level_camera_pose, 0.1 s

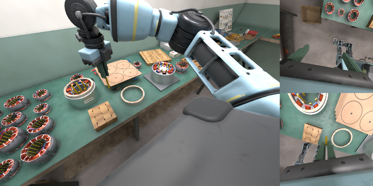R -154 250 335, -1 100 -1, 39 1 92, 8. L -438 31 -212, 0 100 0, 81 0 59, 110. Base. Head -36 48. Camera 465, 0 74 67, 100 0 0
R462563334499600499539501592008 L390508197500600500581500559110 B500500500 E500500

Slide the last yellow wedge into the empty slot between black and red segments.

R471563342499600500573501568007 L391508197500600500581500559110
